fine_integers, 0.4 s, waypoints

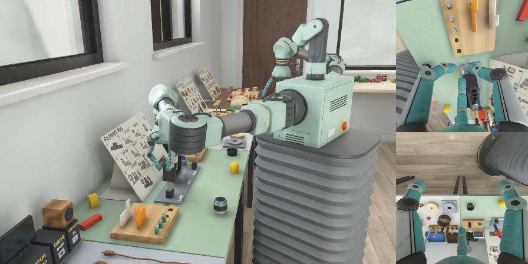R 366 -369 319, 1 0 -100, 0 100 0, 142, tips 0 -82 147, 71 41 147, -71 41 147. L 344 448 205, 2 1 -100, 65 76 2, 27, tips 0 22 147, 18 -10 147, -19 -11 146. Base. Camera -498 1171 670, 65 -70 -30, -73 -68 -2
36596,-36858,31852,-4,31364,42,14210,0,-8184,14667,7073,4076,14674,-7076,4074,14673,34362,44774,20499,10738,29350,311,2691,0,2162,14696,1836,-1042,14657,-1877,-1076,14640,0,0,0

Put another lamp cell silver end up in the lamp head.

36662,-36850,31826,-4,31372,41,14210,0,-8180,14669,7073,4070,14675,-7073,4070,14675,29785,50721,8669,8194,30290,37,2710,0,2173,14694,1858,-1040,14654,-1892,-1098,14637,2,-12,-3
